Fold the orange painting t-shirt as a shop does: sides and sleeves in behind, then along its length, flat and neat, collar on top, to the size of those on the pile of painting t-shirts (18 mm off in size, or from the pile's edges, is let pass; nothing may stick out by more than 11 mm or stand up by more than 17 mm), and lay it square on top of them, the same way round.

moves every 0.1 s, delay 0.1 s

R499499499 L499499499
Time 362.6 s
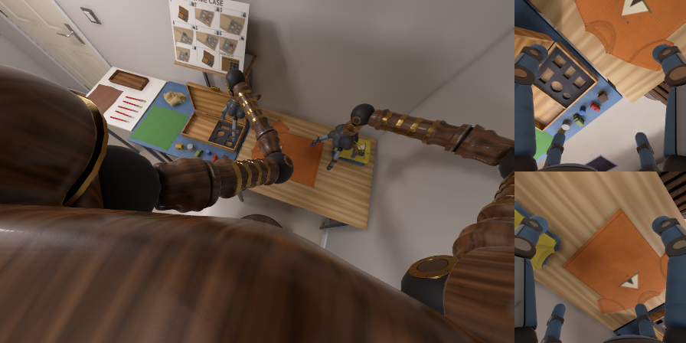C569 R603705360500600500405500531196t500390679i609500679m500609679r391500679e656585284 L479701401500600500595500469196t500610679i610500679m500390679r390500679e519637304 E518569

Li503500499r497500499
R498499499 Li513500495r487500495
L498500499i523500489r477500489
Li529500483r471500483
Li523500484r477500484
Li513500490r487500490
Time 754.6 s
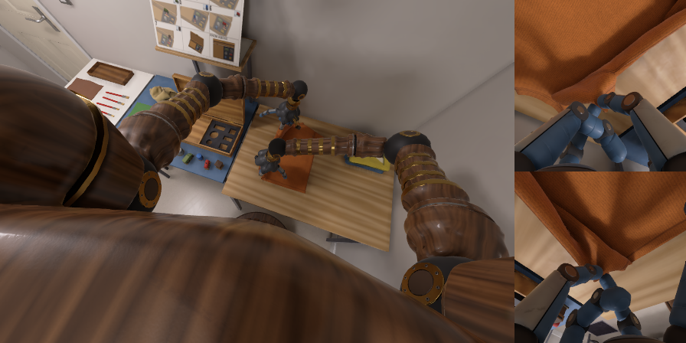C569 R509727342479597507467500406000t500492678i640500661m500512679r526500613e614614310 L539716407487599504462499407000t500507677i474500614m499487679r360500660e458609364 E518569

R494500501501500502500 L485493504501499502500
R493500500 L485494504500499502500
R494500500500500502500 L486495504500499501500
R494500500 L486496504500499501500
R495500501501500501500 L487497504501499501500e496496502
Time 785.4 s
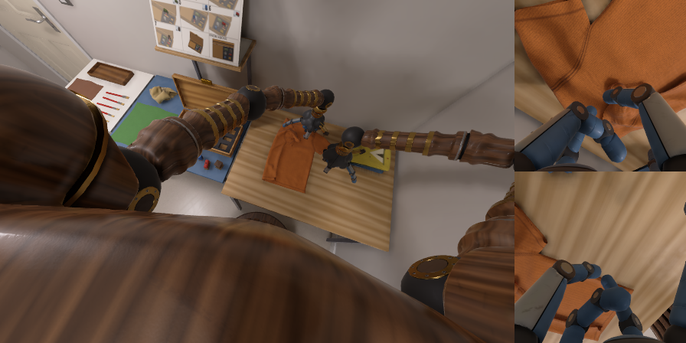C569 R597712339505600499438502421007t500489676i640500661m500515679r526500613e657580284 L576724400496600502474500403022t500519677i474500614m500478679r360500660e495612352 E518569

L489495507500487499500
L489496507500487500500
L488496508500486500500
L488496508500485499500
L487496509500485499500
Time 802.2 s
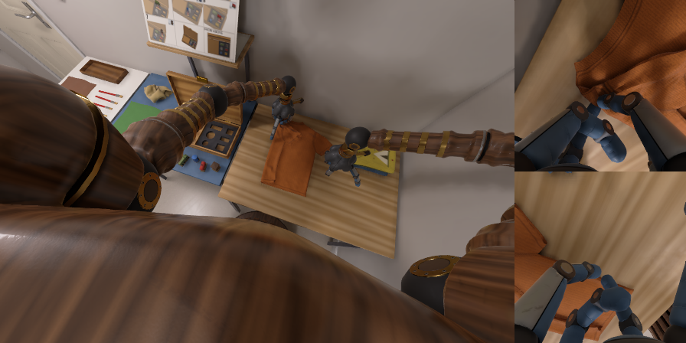C569 R595703331505600499438502421007t500489676i640500661m500515679r526500613e660573280 L538726421501600499590499456000t500507677i474500614m500487679r360500660e462617359 E518569

L495503501
hold
L498499500
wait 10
L499498499
L500497498
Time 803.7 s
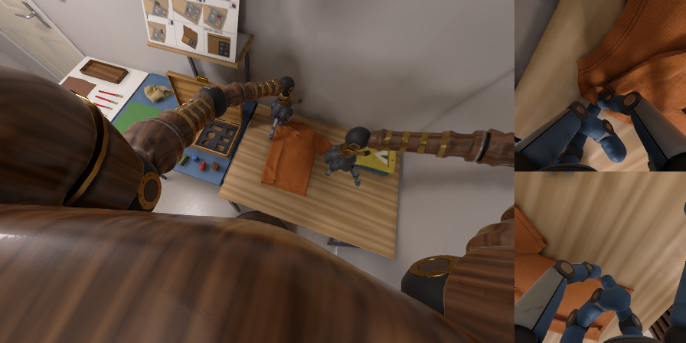C569 R595703331505600499438502421007t500489676i640500661m500515679r526500613e660573281 L537727422501600499590499456000t500507677i474500614m500487679r360500660e462618359 E518569

hold
hold
L499499499
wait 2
Lt500510502m500495500
hold
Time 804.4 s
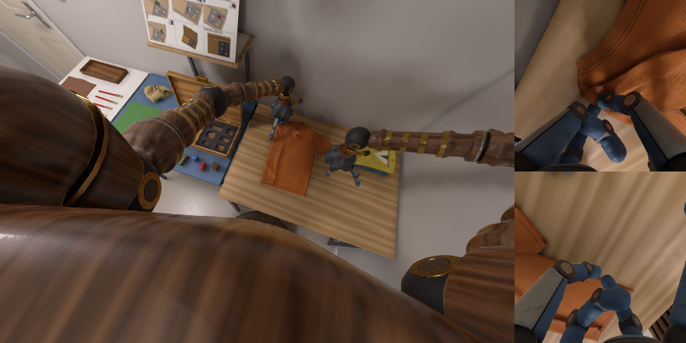C569 R595703331505600499438502421007t500489676i640500661m500515679r526500613e660573280 L538727421501600499590499456000t500507677i474500614m500487679r360500660e462618359 E518569

Lt500510502
Lt500504500m500495500
Lt500500499
Lt500499498
hold
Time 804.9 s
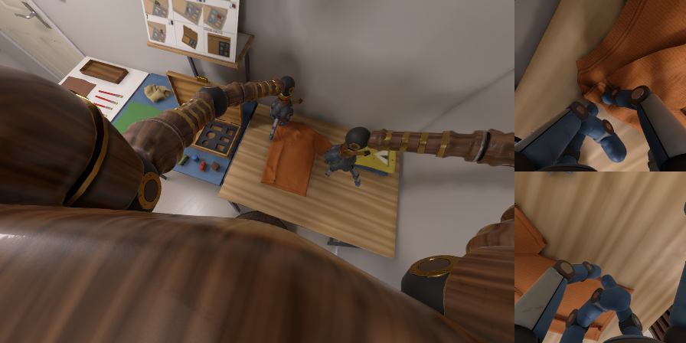C569 R595703331505600499438502421007t500489676i640500661m500515679r526500613e660573281 L538727421501600499590499456016t500517678i474500614m500482679r360500660e462618359 E518569

hold
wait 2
L499492499500501500500
L499484499500502500500
L499480498500502500500
L500479496500503500500e496491506
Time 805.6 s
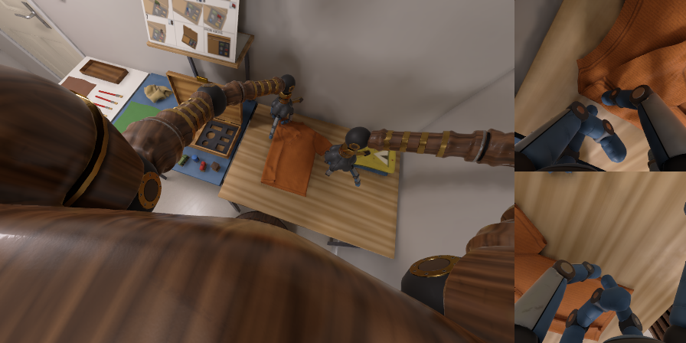C569 R595703331505600499438502421007t500489676i640500661m500515679r526500613e660573280 L538723421500600499589499455016t500516676i474500614m500480679r360500660e460617360 E518569

L502479494500503500500e497490506
L505480493500503500500
L509482489500503500500
L513483486499503500500
L516485484499503500500
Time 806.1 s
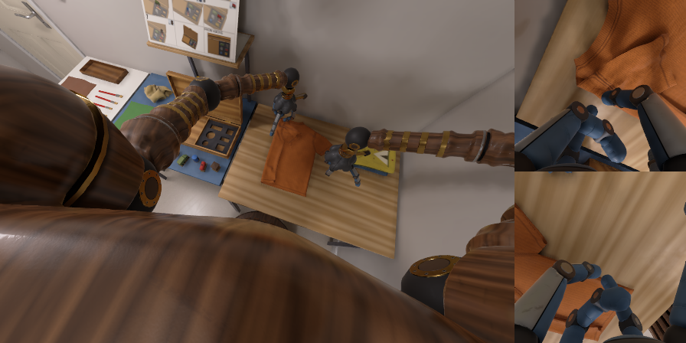C569 R596703331505600499438502421007t500489676i640500661m500515679r526500613e660573280 L540713418500600500587500450016t500516676i474500614m500480679r360500660e456613362 E518569

L516488483500503500500
L515491484500503500500
L513493486e511496501
L507496492500501500500
hold
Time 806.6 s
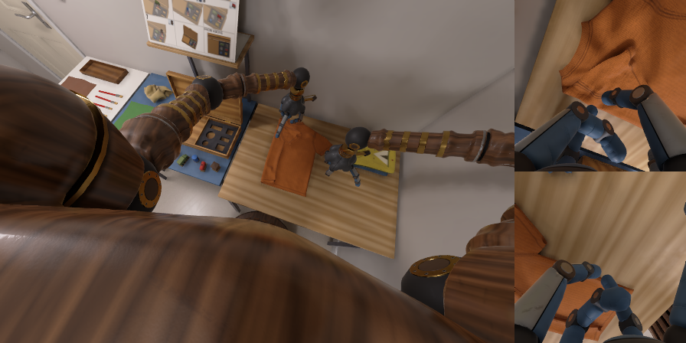C569 R595703332505600499438502421007t500489676i640500661m500515679r526500613e660573281 L549707410500600500584500446016t500516676i474500614m500480679r360500660e459611363 E518569

hold
hold
hold
Rt500490502m500505501
hold
